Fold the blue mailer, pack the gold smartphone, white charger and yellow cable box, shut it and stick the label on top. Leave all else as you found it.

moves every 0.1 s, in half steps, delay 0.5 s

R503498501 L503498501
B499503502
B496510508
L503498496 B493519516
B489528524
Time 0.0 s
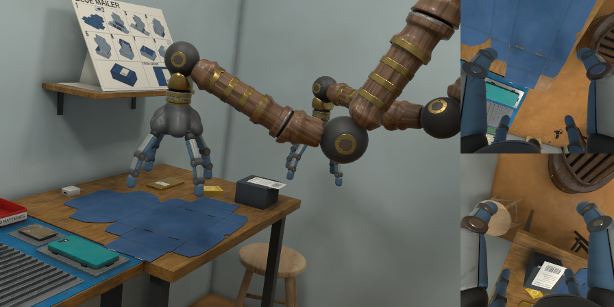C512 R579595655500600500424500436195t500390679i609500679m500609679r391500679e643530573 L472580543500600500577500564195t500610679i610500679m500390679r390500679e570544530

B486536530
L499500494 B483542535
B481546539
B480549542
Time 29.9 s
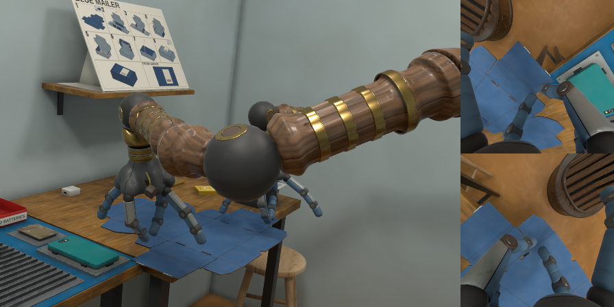C512 R538613581518598492465499406011t500485679i640500661m500515679r359500660e620541635 L461607521512598514456518412010t500515679i640500661m500485679r360499661e508538422

R496524477500490504500 L435496522528476514500e514526501
R501524490502496504500 L436496521530476513500e519532505
R505522497504500507500 L438498520530474513500e521534509
R506518499504500511500 L439502518530474513500e522536511
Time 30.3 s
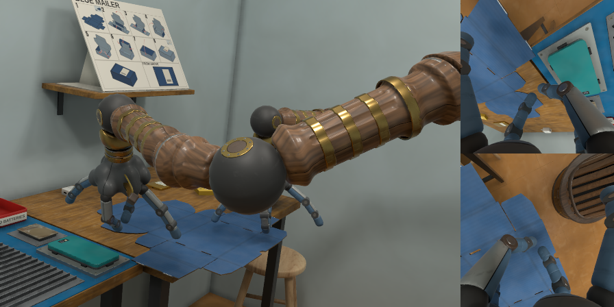C512 R535614566512599498485500401011t500485679i640500661m500515679r359500660e612541630 L444605527500593536470534411010t500515679i640500661m500485679r360499661e510542421

R508512498506500515500 L443504518530476513500e522536515
R506510499508500514500 L446506518528476514500
R506510499508500514500e506500503 L454514516523480512500
R504512500508500514500 L472530515516486507500
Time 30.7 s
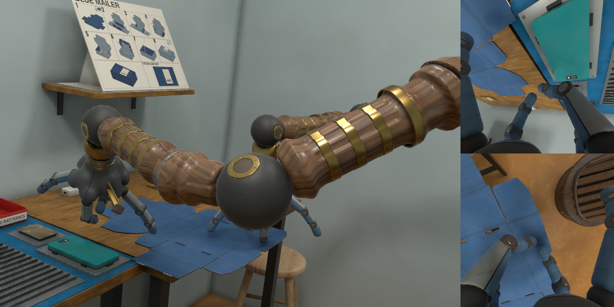C512 R534620562509600501492501400011t500485679i640500661m500515679r359500660e608543627 L428604533485583554482551416010t500515679i640500661m500485679r360499661e513548421

R504512500508500514500t500501500 L486534512507492505500
R504510500508500514500m500501500 L496530509
R504508500507500512500 L500518504501498502500
R504506500505500509500
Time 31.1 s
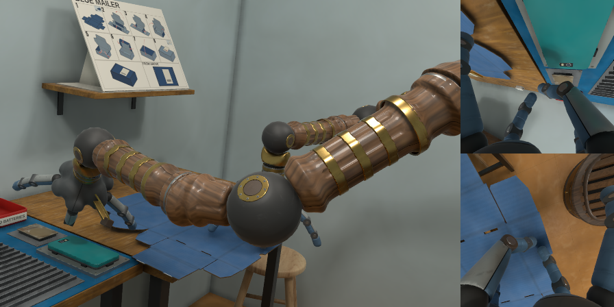C512 R534623561499600506492506401010t500485679i640500661m500514679r359500660e612545628 L415605537468569565491566426010t500515679i640500661m500485679r360499661e518555424

R504504500503500505500t500499499
R502500499502500504500t500498499
Rt500498500
R501500502t500500501m499500501
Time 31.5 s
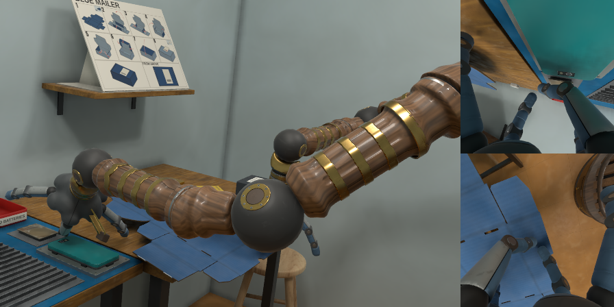C512 R534625561488599512491511401009t500486679i640500661m500515679r359500660e614546629 L411612539463564567493570429010t500515679i640500661m500485679r360500661e520558428

L503498501
Rm499501502
Rm498501501
hold
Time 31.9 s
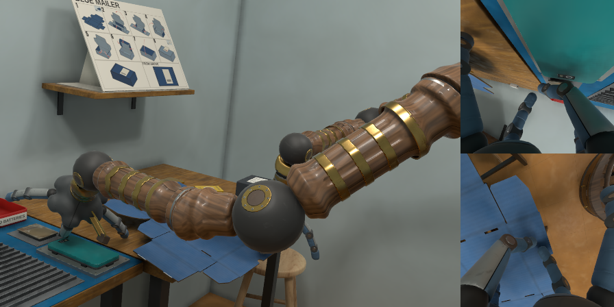C512 R535626561485598514490512401010t500485678i640500661m500514678r359500660e615546629 L411613540463564567493570429010t500515679i640500661m500485679r360499661e520559429

R502500504m498501500 L504496503
Rm499501499
Rm500502499
Rm501502499
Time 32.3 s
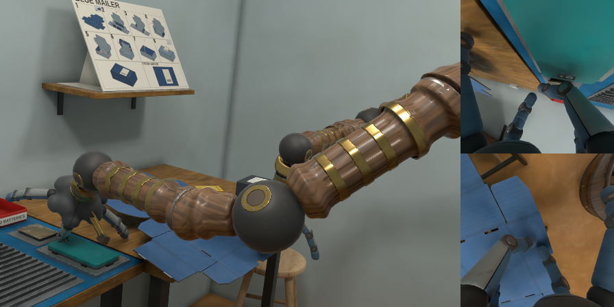C512 R534626561485598514490512401010t500485679i640500661m500515680r359500660e615546629 L411613540463564567493570429010t500515679i640500661m500485679r360499661e520559429

Rm502500499
Rm501499500 L508498507
Rt500499500 L513498516503500501500
L521500530
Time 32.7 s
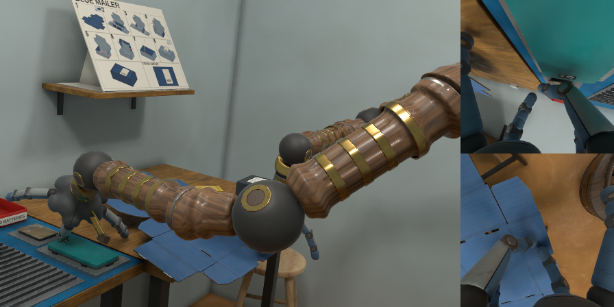C512 R534626562485598514490512401010t500485679i640500661m499515679r359500660e615546629 L411613540463564567493570429010t500515679i640500661m500485679r360499661e520559429

L529500541502502499500
Rt500499500 L533500548504502498500
L532500546504502498500e498502522
Rm500499501 L532502546504502498500e497500520
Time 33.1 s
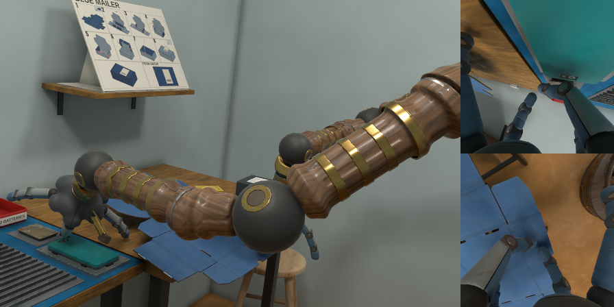C512 R534626562485598514490513401011t500485679i640500661m500516678r359500660e615546629 L412613541463564567493570429010t500515679i640500661m500485679r360499661e520559429

L531500544
Rt500501500m499499501 L527500536502500499500i499500500
Rm498500501 L517500523
R502496499499500498500m498501500 L511498512i499500501
